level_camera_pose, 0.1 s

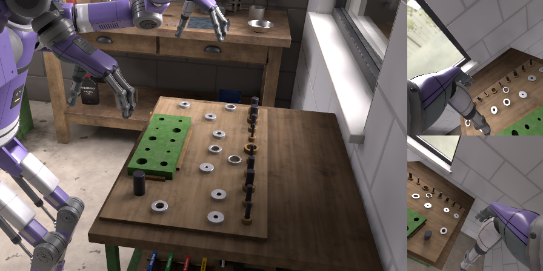R -184 365 713, 0 100 0, 99 0 -17, 96, tips 15 -12 123, 21 106 124, 4 106 125, -13 107 122. L 4 342 1101, 0 100 0, -99 0 17, 96, tips 15 12 123, 21 -106 124, 4 -106 125, -13 -107 122. Base. Camera 690, 2 51 86, 100 -4 0
R454591428500600500599500483096t500500500i500500500m500500500r500500500 L501585525500600500401500517096t500500500i500500500m500500500r500500500 B500500500

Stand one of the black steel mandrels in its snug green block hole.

B512465494
